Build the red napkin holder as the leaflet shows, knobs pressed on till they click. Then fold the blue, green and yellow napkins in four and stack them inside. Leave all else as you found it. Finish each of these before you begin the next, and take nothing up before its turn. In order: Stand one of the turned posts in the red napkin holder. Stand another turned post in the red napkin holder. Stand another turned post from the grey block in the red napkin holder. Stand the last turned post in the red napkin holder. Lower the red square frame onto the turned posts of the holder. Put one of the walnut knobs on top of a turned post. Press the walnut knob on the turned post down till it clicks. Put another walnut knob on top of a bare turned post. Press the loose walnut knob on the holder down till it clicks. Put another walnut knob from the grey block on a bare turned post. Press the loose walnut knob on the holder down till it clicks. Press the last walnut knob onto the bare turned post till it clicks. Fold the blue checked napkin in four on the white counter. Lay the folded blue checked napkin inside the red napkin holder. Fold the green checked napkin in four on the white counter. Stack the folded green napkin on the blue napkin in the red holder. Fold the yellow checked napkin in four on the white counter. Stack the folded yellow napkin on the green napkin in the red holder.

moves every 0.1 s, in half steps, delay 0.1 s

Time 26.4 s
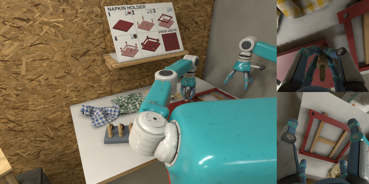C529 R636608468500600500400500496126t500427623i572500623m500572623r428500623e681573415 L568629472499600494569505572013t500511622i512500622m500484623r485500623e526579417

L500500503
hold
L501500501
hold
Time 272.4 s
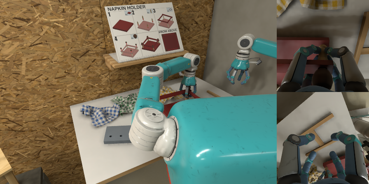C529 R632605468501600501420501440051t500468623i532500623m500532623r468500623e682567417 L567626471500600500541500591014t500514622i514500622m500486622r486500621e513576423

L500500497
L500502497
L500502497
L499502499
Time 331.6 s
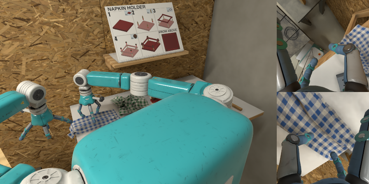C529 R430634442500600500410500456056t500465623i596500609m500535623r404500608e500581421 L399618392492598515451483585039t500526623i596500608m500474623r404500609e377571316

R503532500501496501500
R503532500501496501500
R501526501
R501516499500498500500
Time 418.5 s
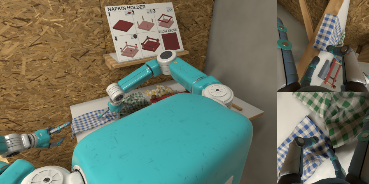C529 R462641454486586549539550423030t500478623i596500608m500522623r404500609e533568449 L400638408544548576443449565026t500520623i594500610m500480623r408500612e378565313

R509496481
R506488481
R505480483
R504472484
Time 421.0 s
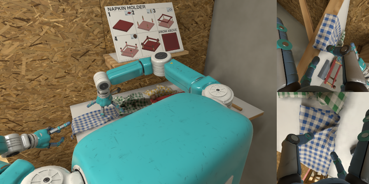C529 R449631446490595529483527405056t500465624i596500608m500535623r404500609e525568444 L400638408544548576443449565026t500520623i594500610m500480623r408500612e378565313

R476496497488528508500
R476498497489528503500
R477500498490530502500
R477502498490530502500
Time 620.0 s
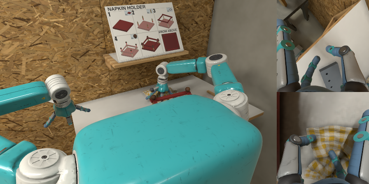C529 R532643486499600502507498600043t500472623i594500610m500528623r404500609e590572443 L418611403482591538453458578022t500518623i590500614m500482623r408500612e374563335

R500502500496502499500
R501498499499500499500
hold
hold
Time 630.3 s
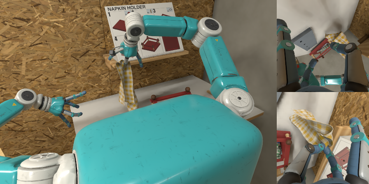C529 R482563447475583550514452586000t500500621i575500622m500508623r423500621e566532430 L426608416573554542453495588046t500530623i590500614m500470623r408500612e369584323

R479464478 L507498504502504483500
R481468480503500503500 L507500504502504486500
R484472482 L504498504502502489500
R490478488 L504498501502502491500
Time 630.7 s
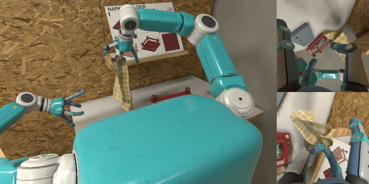C529 R477556443474581552515450585000t500500621i575500622m500508623r423500621e561529427 L427608417580544540455499590046t500530623i590500614m500470623r408500612e370590325

R494486492 L503498500501502493500
hold
hold
hold
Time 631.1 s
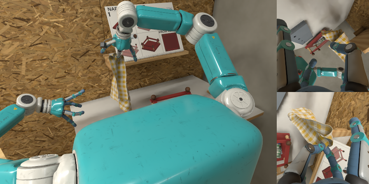C529 R476554442474581552515450585000t500500621i575500622m500508623r423500621e559528426 L428608418582541540456501590046t500530623i590500614m500470623r408500612e370592325

hold
hold
hold
hold
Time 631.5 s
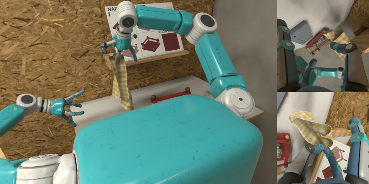C529 R476554442474581552515450585000t500500621i575500622m500508623r423500621e559528426 L428608418582541540456500590046t500530623i590500614m500470623r408500612e370592325

R500496497
hold
hold
hold
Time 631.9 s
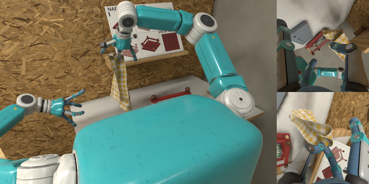C529 R476554442474581552515450585000t500500621i575500622m500508623r423500621e559528426 L428608418582541540456500590046t500530623i590500614m500470623r408500612e370592325

hold
hold
hold
hold
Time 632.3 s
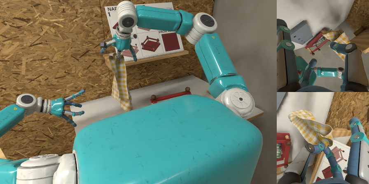C529 R476554442474581552515450585000t500500621i575500622m500508623r423500621e559527426 L428608418582541540456500590046t500530623i590500614m500470623r408500612e370592325

hold
hold
hold
hold
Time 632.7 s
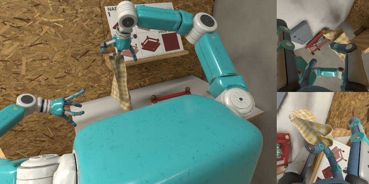C529 R476554442474581552515450585000t500500621i575500622m500508623r423500621e559527426 L428608418582541540456500590046t500530623i590500614m500470623r408500612e370592325

hold
hold
hold
hold
hold
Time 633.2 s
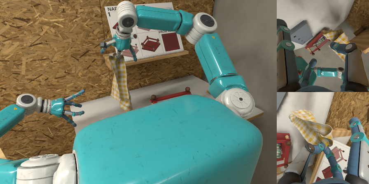C529 R476554442474581552515450585000t500500621i575500622m500508623r423500621e559527426 L428608418582541540456500590046t500530623i590500614m500470623r408500612e370592325

hold
hold
L504496498502500504500t500498500i507500494m500502500
L506496497503502508500t500495500m500505500
L511494494506504514500i506500495
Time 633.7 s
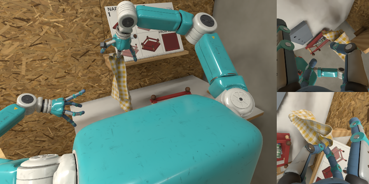C529 R476554442474581552515450585000t500500621i575500622m500508623r423500621e559527426 L428608418581543540457498590043t500528623i593500612m500471623r408500612e370591325

L515492492506504520500t500489496i503500498m500515495r497500497
L517490491510506525500t500499500i502500498m500502500r496500496
L519490491511506529500
L521490489513506531500t500504502
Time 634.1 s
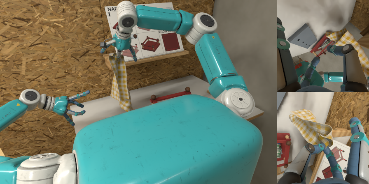C529 R476554442474581552515450585000t500500621i575500622m500508623r423500621e559527426 L432607416574554540462485591032t500523623i595500609m500478622r408500612e370585326

L521490489513508531500
L522490491511508529500
L522490491510506531500
L521490489511506532500
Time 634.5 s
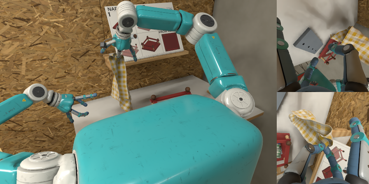C529 R476554442474581552515450585000t500500621i575500622m500508623r423500621e559527426 L436606415564564541471471591036t500525623i596500609m500476623r408500612e370580327

L522490488513506531500
L522492488513508531500
L521490489511508529500
L522490491511506529500
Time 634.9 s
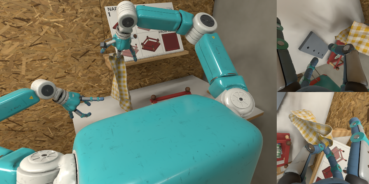C529 R476554442474581552515450585000t500500621i575500622m500508623r423500621e559527426 L440605412548575545486456589036t500525623i596500609m500476623r408500612e371572330

L522490491513506531500
L524492489511508532500
L524492489510508531500
L524492492511506529500
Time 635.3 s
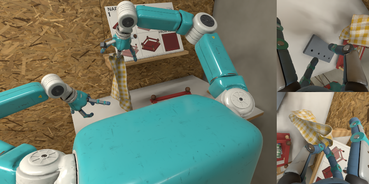C529 R476554442474581552515450585000t500500621i575500622m500508623r423500621e559527426 L444604411534580549500448585036t500525623i596500609m500476623r408500612e373568334

L525492496513506531500
L525492499513506531500
L527492500510508531500
L528492502510508531500
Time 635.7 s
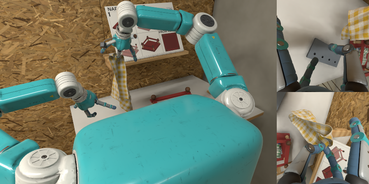C529 R476554442474581552515450585000t500500621i575500622m500508623r423500621e559527426 L449603410518581555516442580036t500525623i596500609m500476623r408500612e377564342

L528494502513506531500
L528494502513506531500
L527494500511508529500
L526494502511508529500
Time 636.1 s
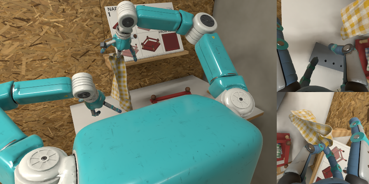C529 R476554442474581552515450585000t500500621i575500622m500508623r423500621e559527426 L455602411501578562536441573036t500525623i596500609m500476623r408500612e386558355

L527494503513506531500
L528494502511506532500
L528492502511508532500e554470539
L527492500511508529500
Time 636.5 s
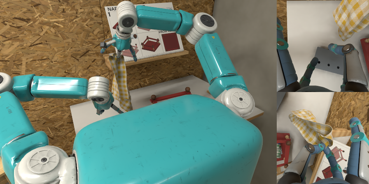C529 R476554442474581552515450585000t500500621i575500622m500508623r423500621e559527426 L460601412488572568551445566036t500525623i596500609m500476623r408500612e394555362

L527494500511506529500
L527496503511506529500
L527496509513506531500
L526498516511506529500
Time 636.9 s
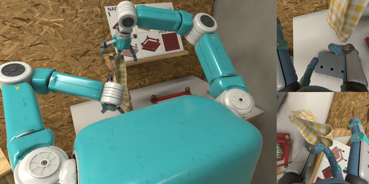C529 R476554442474581552515450585000t500500621i575500622m500508623r423500621e559528426 L466600413477562575566453559036t500525623i596500609m500476623r408500612e406550370

L525500520510506528500
L524502530511506526500
L524502536511506526500
L521504533508506524500
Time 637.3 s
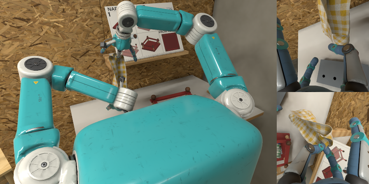C529 R476554442474581552515450585000t500500621i575500622m500508623r423500621e559528426 L471600419468549581577463553036t500525623i596500609m500476623r408500612e419548376

L517504529506506520500e544484508
L511502521505504513500e537478501
L509500511505502507500e525480499
R501498499 L504498504
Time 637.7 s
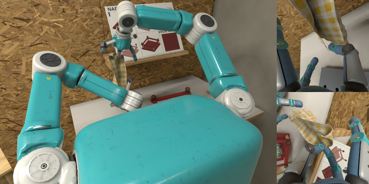C529 R476554442474581552515450585000t500500621i575500622m500508623r423500621e559528426 L474601426465541584583472548036t500525623i596500609m500476623r408500612e429544378

hold
hold
hold
L499500501
L497502506499500501500
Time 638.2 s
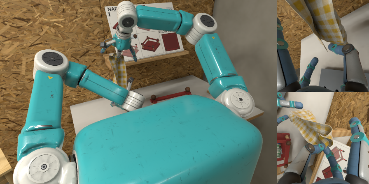C529 R476554442474581552515450585000t500500621i575500622m500508623r423500621e559528426 L474601426465541584583471548036t500525623i596500609m500476623r408500612e430544378

L496506510
L495510514
L492512517
L491512519
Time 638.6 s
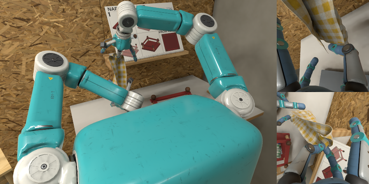C529 R476554442474581552515450585000t500500621i575500622m500508623r423500621e559528426 L473603429465541584583472548036t500525623i596500609m500476623r408500612e429546379

L491510519
L492508517
L495506512
L496504507
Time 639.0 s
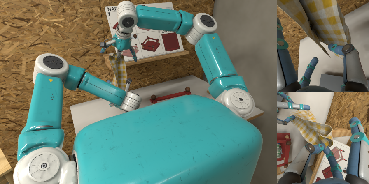C529 R476554442474581552515450585000t500500621i575500622m500508623r423500621e559528426 L471606433465541584583472548036t500525623i596500609m500476623r408500612e428548379

hold
hold
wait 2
L500506500t500495500m500504500
L499512501t500494500m500505500
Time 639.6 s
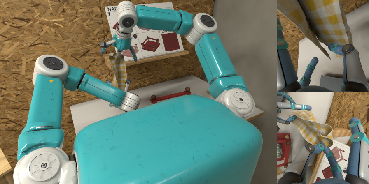C529 R476554442474581552515450585000t500500621i575500622m500508623r423500621e559528426 L470607434465541584583472548036t500525623i596500609m500476623r408500612e428548379

L497508500
Lt500494500m500505500
Lt500494500m500505500
L501498499t500494500m500505500
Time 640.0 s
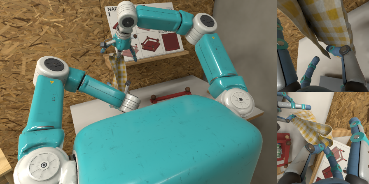C529 R476554442474581552515450585000t500500621i575500622m500508623r423500621e559528426 L470609434465541584583472548025t500519623i596500609m500480623r408500612e428550380

Lt500494500m500505500
Lt500494500m500505500
Lt500494500m500505500
Lt500494500m500505500
